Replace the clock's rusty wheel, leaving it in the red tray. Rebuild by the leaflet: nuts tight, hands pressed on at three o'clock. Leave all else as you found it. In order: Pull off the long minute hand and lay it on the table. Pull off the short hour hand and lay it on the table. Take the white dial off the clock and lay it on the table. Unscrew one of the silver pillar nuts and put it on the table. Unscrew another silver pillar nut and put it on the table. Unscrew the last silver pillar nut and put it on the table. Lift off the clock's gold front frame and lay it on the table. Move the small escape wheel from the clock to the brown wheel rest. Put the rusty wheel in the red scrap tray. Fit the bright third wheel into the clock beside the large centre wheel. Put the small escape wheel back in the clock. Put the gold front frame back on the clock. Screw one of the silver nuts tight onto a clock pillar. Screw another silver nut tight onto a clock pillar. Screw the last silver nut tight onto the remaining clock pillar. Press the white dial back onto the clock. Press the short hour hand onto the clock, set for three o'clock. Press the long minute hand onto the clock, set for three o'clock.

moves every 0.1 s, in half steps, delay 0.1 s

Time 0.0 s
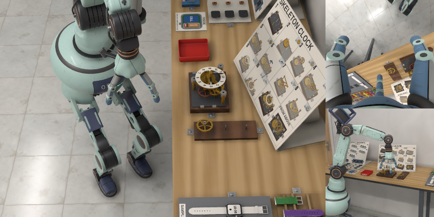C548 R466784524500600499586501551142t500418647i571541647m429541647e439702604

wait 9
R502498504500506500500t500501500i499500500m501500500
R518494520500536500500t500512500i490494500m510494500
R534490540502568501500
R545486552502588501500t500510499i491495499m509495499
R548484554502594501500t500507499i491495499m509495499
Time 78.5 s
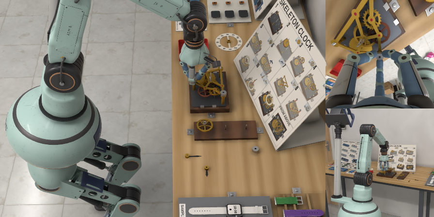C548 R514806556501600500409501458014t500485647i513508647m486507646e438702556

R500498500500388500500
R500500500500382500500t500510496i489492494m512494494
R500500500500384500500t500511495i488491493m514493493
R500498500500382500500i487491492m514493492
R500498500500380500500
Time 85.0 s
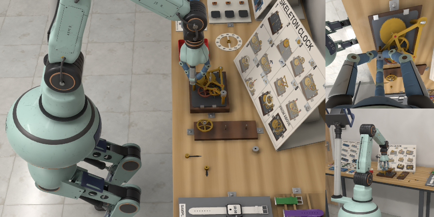C548 R515806556501600500589499454014t500485646i513508646m487507646e438702556

R500498500500384500500
R501498498500382500500
R501500498500382500500
R500500500500384500500
R500498500500384500500
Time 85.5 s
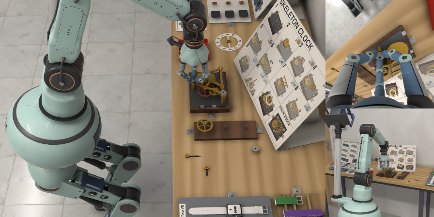C548 R514806556501600500581499559014t500485646i513508646m487507646e438702556

R501498498500382500500
R501500498500380500500
R500500500500384500500
R500498500500384500500
R500498500500382500500t500507497i491495495m510494495
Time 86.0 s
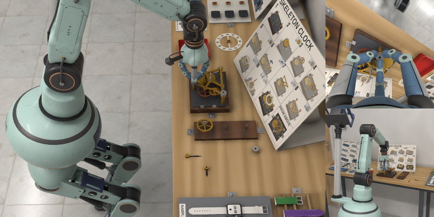C548 R514805556501600500482500598014t500485646i513508646m487507646e438702556

R500500500500380500500t500503499i497498498m504498498
R500500500500390500500t500499500i501501500m499501500
R500498500500434500500t500497500i503502500m498502500
R500500500500484500500t500496500i503502500m497502500
R499500502500546500500i503501500
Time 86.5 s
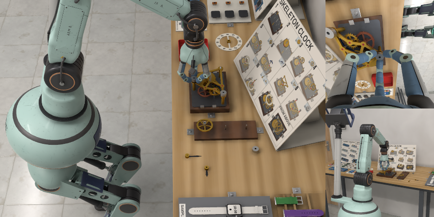C548 R515805556500600500421501561020t500482646i515509646m484509646e438702556

R500500500500596500500
R500500500500614500500t500499500
R500500500500618500500t500499500i501501500
R500500500498614499500t500499500m499501500
R500500500500616500500t500499500
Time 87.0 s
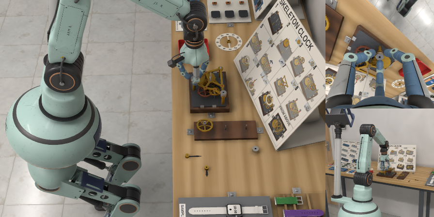C548 R514805556501600499510500599024t500480646i517510646m483510646e438702556

R500500500500618500500
R500500500500616500500
R500500500500616500500
R500500500500616500500
R500500500500618500500
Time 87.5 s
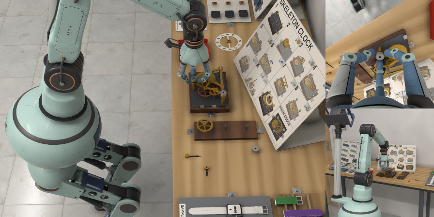C548 R514805556501600499594499534026t500479646i518511646m482511646e438702556

R500500500500618500500
R500500500500618500500
R500500500500616500500
R500500500500618500500
R500500500500616500500
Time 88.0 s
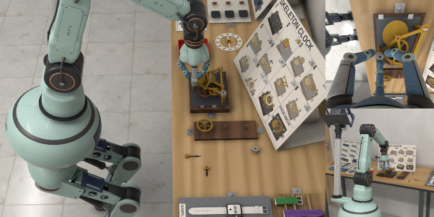C548 R514805556500600500572499430026t500479646i518511646m482511646e438702556

R500500500498618499500
R500500500498618499500
R500500500501616498500
R500500500501616498500
R500500500500618500500
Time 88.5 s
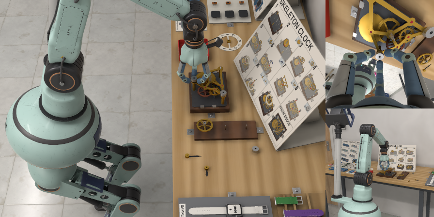C548 R514805556501600500467500406026t500479646i518511646m482511646e438702556

R500500500500614500500t500505500i497498500m504497500
R500500500500618500500
R500500500500610500500t500505500
R500500500500568500500t500505500i497498500m504498500
R500500500t500500499i497498501m505498500
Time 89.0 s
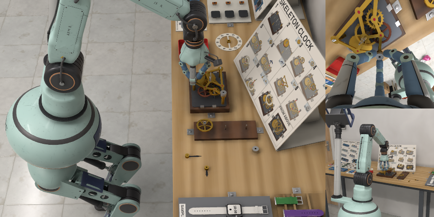C548 R515805556501600500404501472017t500484647i515509646m485508647e438702556

Rt500499500i497498501m502499500
R500500500499500502500t500505498i497498498m503498498
Rt500510497i493496495m508495495
R500502500500500500500t500514494i488493492m513492492
Ri487493492m514492492
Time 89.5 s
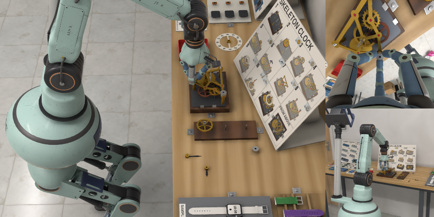C548 R515805556500600500404500473014t500485647i513508646m487507646e438702556

R498500499500492500500
R498500499500450500500i488493493
R498498499500406500500
R498498499500388500500
R500500500500382500500
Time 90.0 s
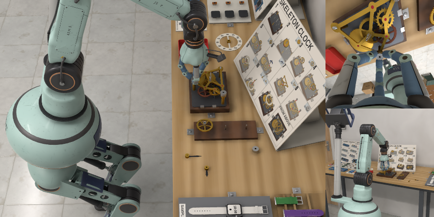C548 R514805556501600499434500425014t500485647i513508646m487506646e438702556

R501500498500382500500
R501498498500384500500
R500498500500384500500i489491494m514495493
R500500500500382500500
R501500498500384500500
